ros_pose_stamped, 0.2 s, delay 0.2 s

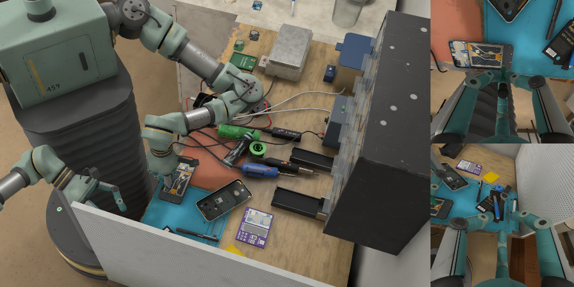R 411 -30 142, 71 50 -50, 49 -86 -15, 36, tips 0 -26 146, 23 13 147, -22 12 146. L 343 146 95, 0 0 -100, 98 -22 0, 6, tips 0 14 146, 10 -5 147, -8 -3 146. Base. Camera 1015 -79 1259, -50 29 -82, 48 87 1
right_pose: {position: {x: 0.4109, y: -0.0300, z: 0.1415}, orientation: {x: -0.846, y: -0.188, z: -0.461, w: 0.191}}
right_gripper: {position: 0.0355}
right_thumb: {thumb_x: 0.0000, thumb_y: -0.0259, thumb_z: 0.1465}
right_index: {index_x: 0.0228, index_y: 0.0131, index_z: 0.1468}
right_middle: {middle_x: -0.0217, middle_y: 0.0125, middle_z: 0.1462}
left_pose: {position: {x: 0.3435, y: 0.1463, z: 0.0946}, orientation: {x: 0.780, y: 0.625, z: 0.000, w: 0.002}}
left_gripper: {position: 0.0060}
left_thumb: {thumb_x: 0.0000, thumb_y: 0.0138, thumb_z: 0.1458}
left_index: {index_x: 0.0095, index_y: -0.0046, index_z: 0.1466}
left_middle: {middle_x: -0.0078, middle_y: -0.0035, middle_z: 0.1456}
base: {forward: 0.0000, left: 0.0000, turn_left: 0.000}

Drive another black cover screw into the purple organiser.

right_pose: {position: {x: 0.4110, y: -0.0300, z: 0.1413}, orientation: {x: -0.846, y: -0.188, z: -0.461, w: 0.190}}
right_gripper: {position: 0.0357}
right_thumb: {thumb_x: 0.0000, thumb_y: -0.0254, thumb_z: 0.1461}
right_index: {index_x: 0.0223, index_y: 0.0132, index_z: 0.1462}
right_middle: {middle_x: -0.0219, middle_y: 0.0125, middle_z: 0.1462}
left_pose: {position: {x: 0.3424, y: 0.1426, z: 0.0914}, orientation: {x: 0.355, y: 0.935, z: -0.001, w: -0.001}}
left_gripper: {position: 0.0333}
left_thumb: {thumb_x: 0.0000, thumb_y: -0.0190, thumb_z: 0.1221}
left_index: {index_x: -0.0212, index_y: 0.0184, index_z: 0.1168}
left_middle: {middle_x: 0.0209, middle_y: 0.0186, middle_z: 0.1169}
base: {forward: -0.0001, left: 0.0001, turn_left: 0.000}
